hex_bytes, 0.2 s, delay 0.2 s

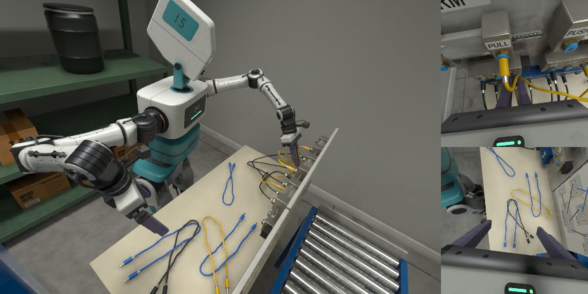R -123 512 352, 33 91 24, 59 0 -81, 128. L 465 594 742, 44 83 -35, -61 0 -79, 13. Base. Camera 764, 8 59 80, 99 -14 0

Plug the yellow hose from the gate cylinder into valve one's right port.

8008008008008008000008097FC8107F983E7F0FFF800800800
